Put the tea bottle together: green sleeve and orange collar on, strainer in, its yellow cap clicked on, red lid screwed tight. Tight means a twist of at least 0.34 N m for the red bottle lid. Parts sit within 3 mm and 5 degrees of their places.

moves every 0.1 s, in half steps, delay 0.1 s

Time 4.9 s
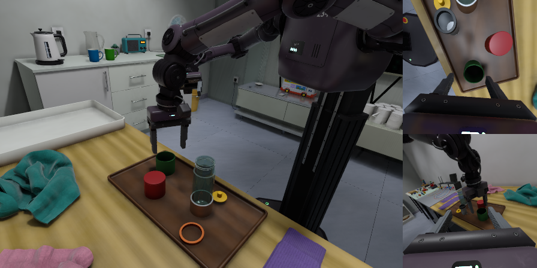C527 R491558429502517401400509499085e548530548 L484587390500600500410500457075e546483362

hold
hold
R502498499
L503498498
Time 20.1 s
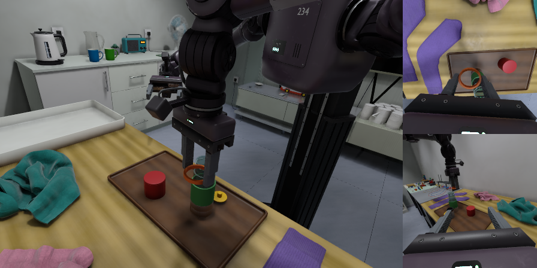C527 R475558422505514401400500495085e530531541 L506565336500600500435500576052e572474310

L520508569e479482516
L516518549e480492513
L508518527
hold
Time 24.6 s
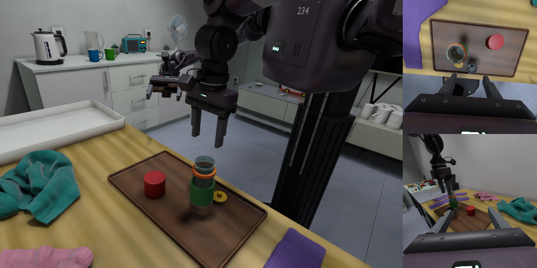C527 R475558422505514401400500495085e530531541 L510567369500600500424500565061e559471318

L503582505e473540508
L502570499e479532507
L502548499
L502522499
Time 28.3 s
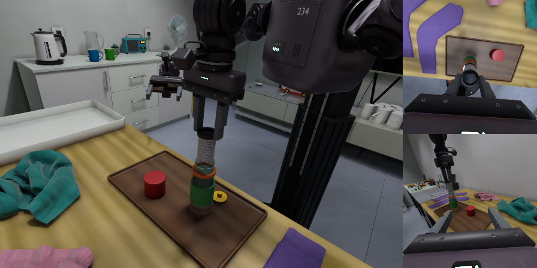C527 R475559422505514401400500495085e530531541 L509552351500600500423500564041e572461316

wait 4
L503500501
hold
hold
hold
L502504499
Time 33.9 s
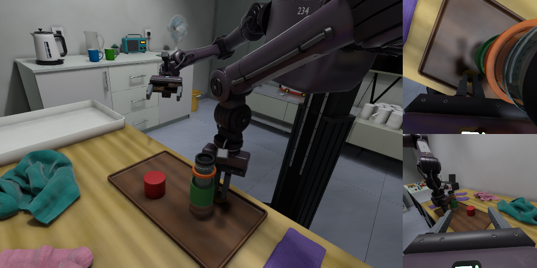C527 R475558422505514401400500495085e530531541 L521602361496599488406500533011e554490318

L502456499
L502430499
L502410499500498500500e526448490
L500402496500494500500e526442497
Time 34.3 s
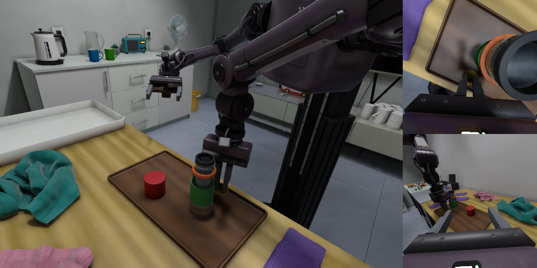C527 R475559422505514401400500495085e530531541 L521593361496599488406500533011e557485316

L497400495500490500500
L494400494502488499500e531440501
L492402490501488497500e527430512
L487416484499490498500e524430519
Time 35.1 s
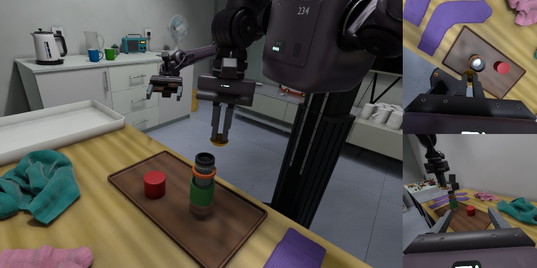C527 R475558422505514401400500495085e530531541 L515557356498599488402500520011e568461318

L478526480498496501500
L492516490
L501504497
L503500498501500502500
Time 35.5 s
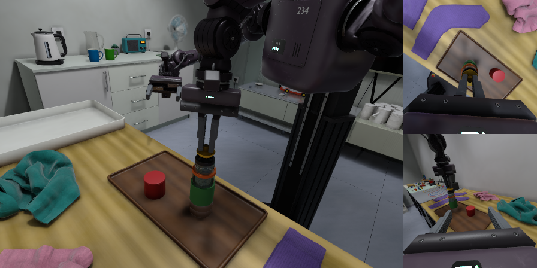C527 R474559422505514401400500495085e530531541 L509562351498599488401500517011e565463319

hold
L502500499
hold
L503504501
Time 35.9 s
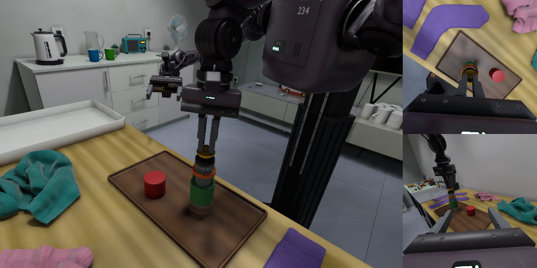C527 R475558422505514401400500495085e530530541 L509562351498599488401500517011e565464318

L503508501
L504514500
L503518498
L502520499
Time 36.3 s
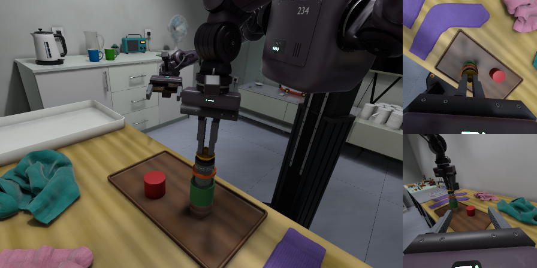C527 R475558422505514401400500495085e530531541 L509564351498599488401500517011e564465318

L502520499
L504526500
L504534500
L503534498
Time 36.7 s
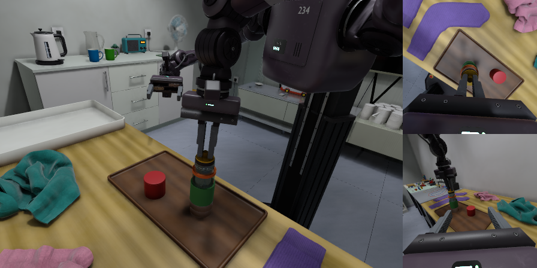C527 R475558422505514401400500495085e530530540 L509566351497599488401499517011e563466318

hold
hold
hold
L503516498
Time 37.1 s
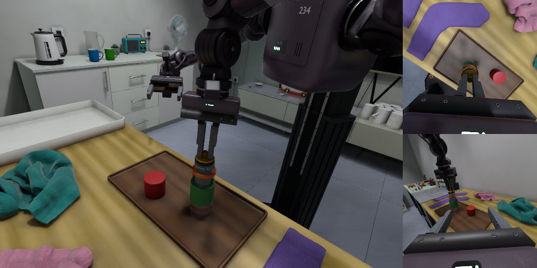C527 R475558422505514401400500495085e530531540 L509566351497599487401499516011e563466318

L503502498502500499516
L503500498
hold
L508500502
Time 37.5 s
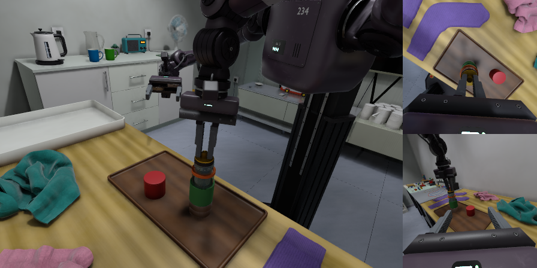C527 R474559422504514401400500495085e530531540 L508566351498599488401500516021e563466318

hold
hold
L502496499
L498478501502494499500e499486510
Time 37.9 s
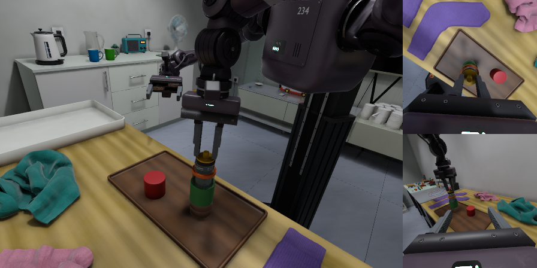C527 R475558422505514401400500495085e530531541 L509566351498599488401500517027e564466318

L489460504502482499540
L470462512503460501540
L453478522504438500540
L439504527504426500540
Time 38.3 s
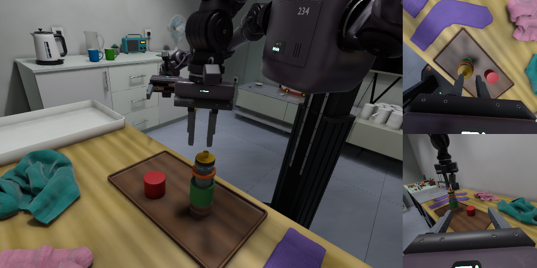C527 R475558422505514401400500495085e530531541 L504559353500599490400499494027e562463320

L433524528505420502540
L435538527506418503536e442540532
L440546524506418506500e449544531
L448556522504418507500
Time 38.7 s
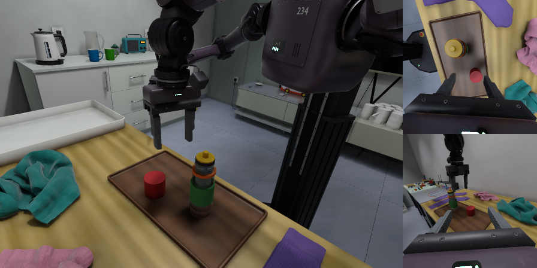C527 R474559422504514401400500495085e530531541 L489565359504600495421500438072e550470327

L456564520504420507500
L465570515504420507500
L475572509503426505500
L489564504502456503500
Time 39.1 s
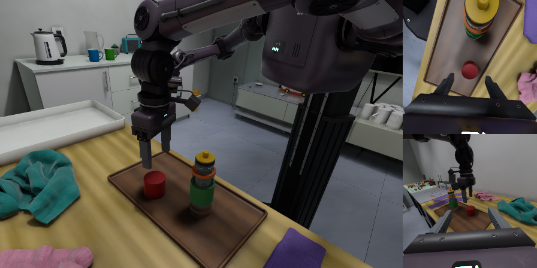C527 R475559422504514401400500495085e530531541 L480579364501600500471500404073e542483331

L497548502
L500524500499498503500
hold
hold
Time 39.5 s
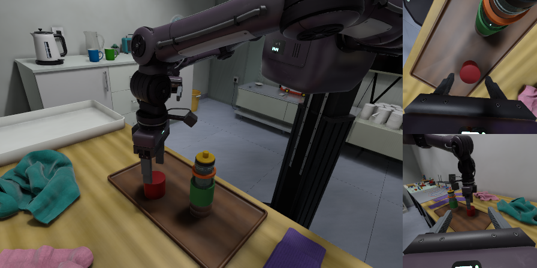C527 R475558422505514401400500495085e530531541 L478588364500600500484500401073e540490333

hold
hold
L503516498e492504511
L503536498
L503548498
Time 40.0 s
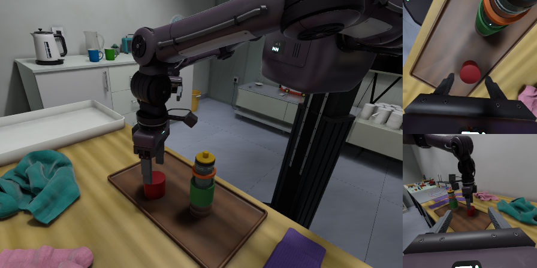C527 R475558422505514401400500495085e530531541 L478589364500600500484500401073e539490333

L503550498
L502542499
L503532501
L503516501
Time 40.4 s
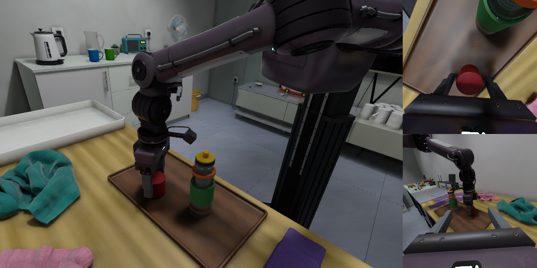C527 R475559422505514401400500495085e530531541 L478600364500600500483500401073e538496334

hold
hold
L503498498500500500460
L503500498500500500460
L502500499500500500460
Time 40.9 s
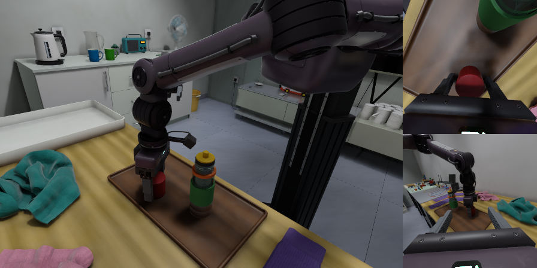C527 R475558422505514401400500495085e530531541 L478602364500600500483500401073e538498335

L503498501500500500460
L504498500500500500460
L503498498500500500490
L502494499500500500490
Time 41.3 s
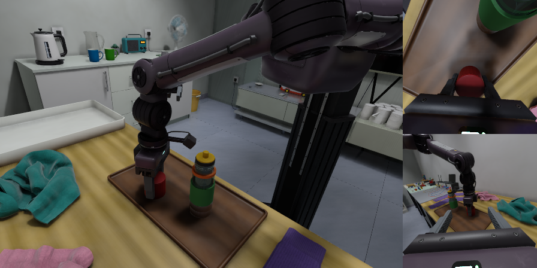C527 R475559422505514401400500495085e530531541 L478602364500600500483500401054e538498335

L503478501500500500490
R505500497 L504456500
R517504481 L505432497501498502500
R529510461 L507412496502494499500e510452490
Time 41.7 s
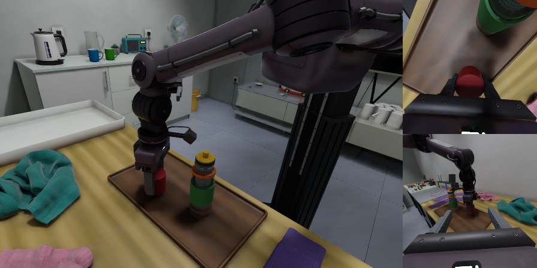C527 R475559422505514401400500495085e530531541 L479597364500600500483500401054e538495334

R542518440 L509402495502482499500e511450491
R554526424 L511402496500468500500e516444491
R559530417 L518404492500462500500e520428496
R560528414 L526404490500462500500e527428494
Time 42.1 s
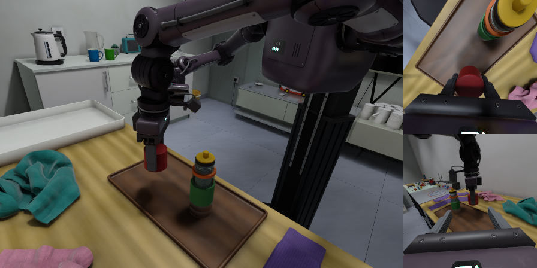C527 R483563410505514401400500495085e530538536 L480578363500600500497500400054e542484330

R560528414 L538410486500464500500e536436487
R558528415 L548422480500464500500e544446480
R558530415 L563448474502466499500e551462469
R558530415 L575474470502466499500e559474462
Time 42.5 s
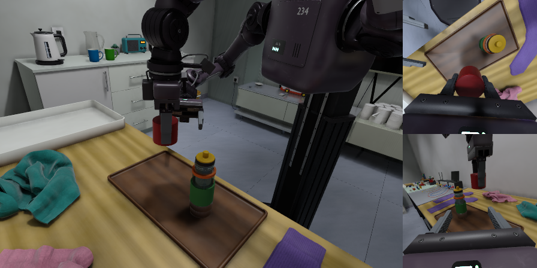C527 R495569391505514401400500495085e531551524 L487558360499600500525500403054e551469326

R553526415 L582492466500466500500e563488458
R546524417 L580504467499468498500e561504457
R529518433 L563512477501476497500
R516510455 L541516487502484499500
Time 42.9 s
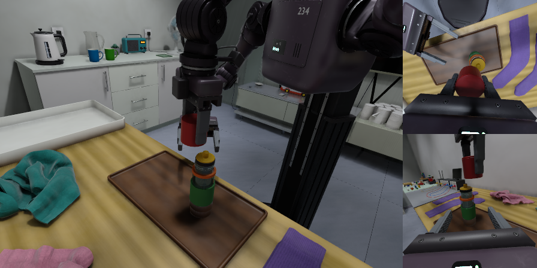C527 R507576372505514401400500495085e533560510 L504555353499600500549500413054e566466317

R506504478 L518510495500492500500
hold
L502498503
hold
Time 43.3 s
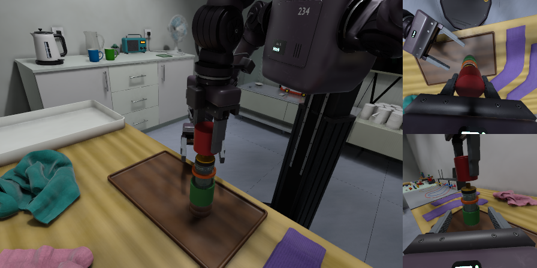C527 R509577365505514401400500495085e533563504 L509558351500600501555501417054e570468314

hold
hold
hold
L499498503
R502498503
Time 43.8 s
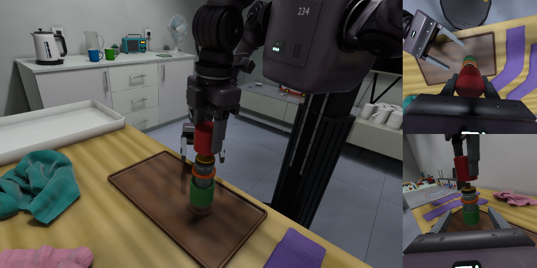C527 R509577365505514401400500495085e533563505 L509558351500600501555500417054e570468313

hold
hold
hold
R502500492 L504516503
R503502480 L504532503
